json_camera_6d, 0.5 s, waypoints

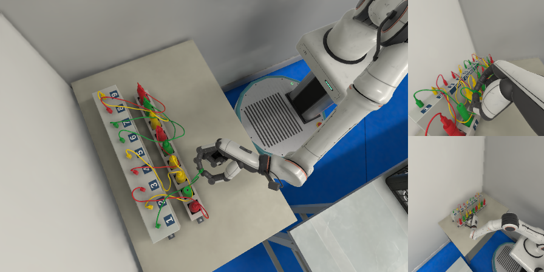R -16 115 750, -80 50 34, -52 -85 4, 0, tips 24 53 154, 27 80 156, 9 64 89, -14 60 80, -31 59 73. Base. Camera 891, 7 -31 -95
{"arm": {"position": [-0.016, 0.115, 0.750], "rotation": [-0.306, 0.147, -0.941, -0.522, -0.852, 0.037], "gripper": 0.000, "thumb": [0.024, 0.053, 0.154], "index": [0.027, 0.080, 0.156], "middle": [0.009, 0.064, 0.089], "ring": [-0.014, 0.060, 0.080], "little": [-0.031, 0.059, 0.073]}, "base": [0.000, 0.000, 0.000]}

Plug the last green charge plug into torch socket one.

{"arm": {"position": [-0.050, 0.164, 0.716], "rotation": [-0.072, -0.194, -0.978, -0.491, -0.847, 0.205], "gripper": 0.000, "thumb": [0.028, 0.074, 0.142], "index": [0.030, 0.060, 0.144], "middle": [0.009, 0.064, 0.089], "ring": [-0.014, 0.061, 0.079], "little": [-0.030, 0.059, 0.073]}, "base": [0.000, 0.000, 0.000]}
